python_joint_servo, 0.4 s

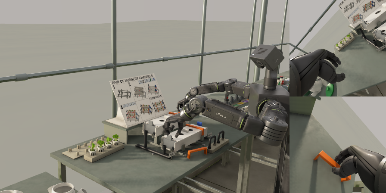R joints 85 71 -106 51 104 -36 -4, 543 -644 861, 1 -1 -100, 94 -33 1, 11, tips 12 28 104, 20 51 105, 5 52 105, -8 34 50, -18 34 44. L joints 109 83 -96 104 94 -57 2, 521 378 1056, 13 -5 -99, -93 34 -14, 27, tips 13 -20 104, 20 -59 105, 6 -59 105, -8 -34 55, -18 -33 50. Torso joints 674. Base. Camera 415 1665 1545, 17 -95 -24, -98 -18 2
right.servo_j([1.491, 1.247, -1.849, 0.896, 1.818, -0.620, -0.071])
right.gripper.move(0.011)
right.move_thumb(0.012, 0.028, 0.104)
right.move_index(0.020, 0.051, 0.105)
right.move_middle(0.005, 0.052, 0.105)
right.move_ring(-0.008, 0.034, 0.050)
right.move_little(-0.018, 0.034, 0.044)
left.servo_j([1.904, 1.441, -1.670, 1.817, 1.640, -0.998, 0.039])
left.gripper.move(0.027)
left.move_thumb(0.013, -0.020, 0.104)
left.move_index(0.020, -0.059, 0.105)
left.move_middle(0.006, -0.059, 0.105)
left.move_ring(-0.008, -0.034, 0.055)
left.move_little(-0.018, -0.033, 0.050)
torso.move(0.674)
base.move(0.000, 0.000, 0.000)

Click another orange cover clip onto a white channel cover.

right.servo_j([1.713, 1.317, -1.848, 1.066, 1.650, -0.806, 0.025])
right.gripper.move(0.000)
right.move_thumb(0.014, 0.043, 0.099)
right.move_index(0.019, 0.043, 0.102)
right.move_middle(0.005, 0.044, 0.101)
right.move_ring(-0.008, 0.034, 0.048)
right.move_little(-0.018, 0.035, 0.043)
left.servo_j([1.901, 1.443, -1.672, 1.819, 1.638, -0.993, 0.038])
left.move_index(0.020, -0.060, 0.105)
left.move_middle(0.006, -0.060, 0.105)
left.move_ring(-0.008, -0.034, 0.056)
left.move_little(-0.017, -0.033, 0.050)
torso.move(0.676)
